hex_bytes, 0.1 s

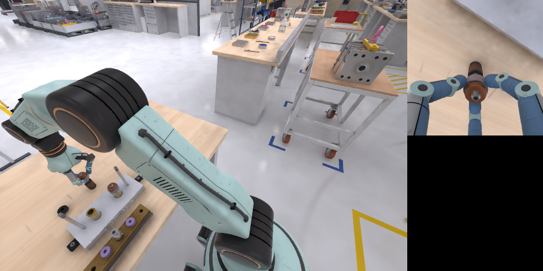R -458 524 313, -1 100 0, -51 0 -86, 28, tips 0 -22 146, 20 12 146, -19 11 146. Base. Head -66 45. Camera 1467, 0 70 71, 100 0 0

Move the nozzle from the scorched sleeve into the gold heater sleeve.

7FF801745800800800E79800800800800800800800800800800800800800800
